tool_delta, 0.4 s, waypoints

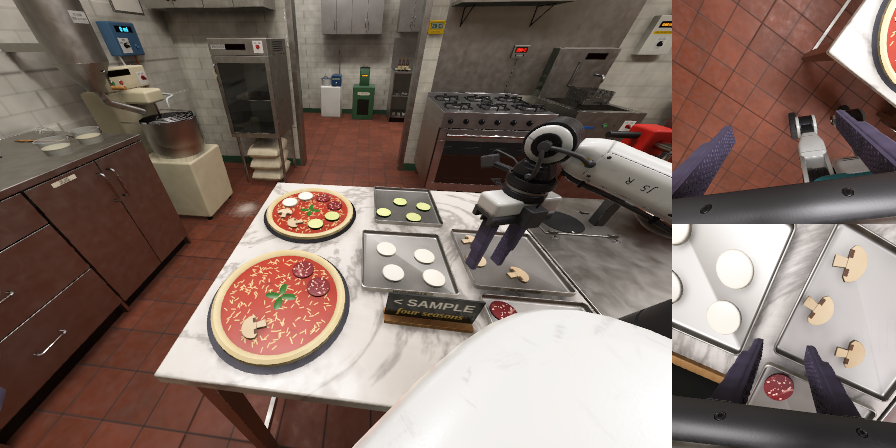R 326 378 359, -1 100 0, 98 1 20, 53. L -350 238 22, 0 100 0, 80 0 61, 128. Base. Head -37 38. Camera 449, 0 61 79, 100 0 0

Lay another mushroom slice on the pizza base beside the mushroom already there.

R490599507499500505500 L500500500 B500500500
